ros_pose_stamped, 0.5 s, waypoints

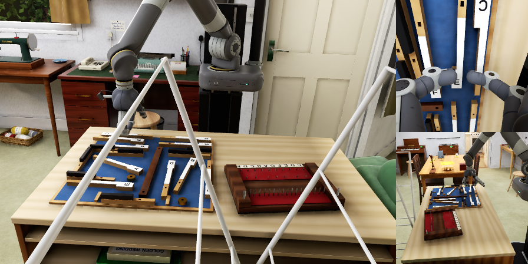R 456 -362 57, -5 0 -100, -100 6 5, 14, tips 0 -20 158, 30 123 159, 0 17 160, -30 123 159. Base. Camera 1553 -67 570, -91 -3 -42, -4 100 3
pose: {position: {x: 0.4561, y: -0.3621, z: 0.0567}, orientation: {x: 0.686, y: -0.727, z: -0.019, w: 0.017}}
gripper: {position: 0.0136}
thumb: {thumb_x: 0.0000, thumb_y: -0.0197, thumb_z: 0.1580}
index: {index_x: 0.0303, index_y: 0.1226, index_z: 0.1589}
middle: {middle_x: 0.0000, middle_y: 0.0173, middle_z: 0.1599}
ring: {ring_x: -0.0303, ring_y: 0.1227, ring_z: 0.1589}
base: {forward: 0.0000, left: 0.0000, turn_left: 0.000}

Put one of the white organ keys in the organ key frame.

pose: {position: {x: 0.4556, y: -0.3917, z: 0.0505}, orientation: {x: 0.686, y: -0.727, z: -0.018, w: 0.017}}
gripper: {position: 0.0141}
thumb: {thumb_x: 0.0000, thumb_y: -0.0198, thumb_z: 0.1580}
index: {index_x: 0.0303, index_y: 0.1249, index_z: 0.1567}
middle: {middle_x: 0.0000, middle_y: 0.0176, middle_z: 0.1600}
ring: {ring_x: -0.0303, ring_y: 0.1249, ring_z: 0.1567}
base: {forward: 0.0003, left: 0.0000, turn_left: 0.000}
